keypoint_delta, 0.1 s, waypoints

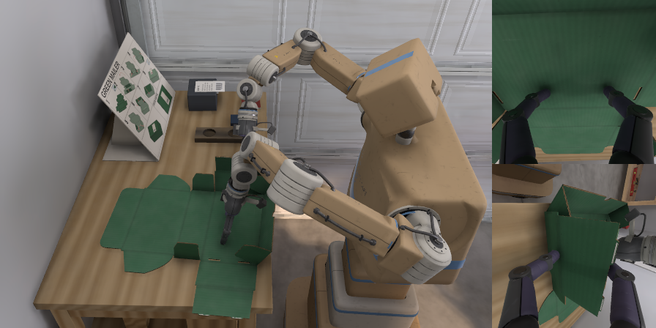R 0 903 976, -7 76 -65, -8 -65 -75, 45, tips 0 -31 146, 0 30 147. L -50 987 831, -22 98 2, -9 0 -100, 85, tips 0 55 146, 0 -46 145. Base. Camera 1825, 1 67 74, 100 -1 0

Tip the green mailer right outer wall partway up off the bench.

R500450520499496495501504505t500505499i500495499 L499509501504500503504500494t500494500i500496501 B500500500
